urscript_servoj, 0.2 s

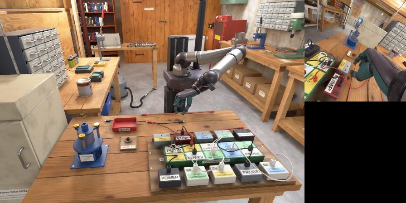R joints -58 78 -82 112 -142 -35 -110, 500 -150 192, 20 -29 -94, -7 -96 28, 11, tips 15 28 124, 15 65 125, 6 44 74, -10 40 66, -22 39 60. Torso joints 774. Base. Camera 1284 -422 670, -88 14 -45, 16 99 -1
servoj([-1.0077, 1.3545, -1.4283, 1.9605, -2.4757, -0.6072, -1.9127])
rq_move(225)
set_thumb([0.015, 0.028, 0.124])
set_index([0.015, 0.065, 0.125])
set_middle([0.006, 0.044, 0.074])
set_ring([-0.010, 0.040, 0.066])
set_little([-0.022, 0.039, 0.060])
set_torso([0.774])
set_base([0.000, 0.000, 0.0000])

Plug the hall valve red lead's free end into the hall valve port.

servoj([-0.9951, 1.2676, -1.4133, 2.1144, -2.4959, -0.4381, -2.3048])
rq_move(224)
set_little([-0.021, 0.040, 0.059])
set_base([0.000, 0.000, 0.0001])
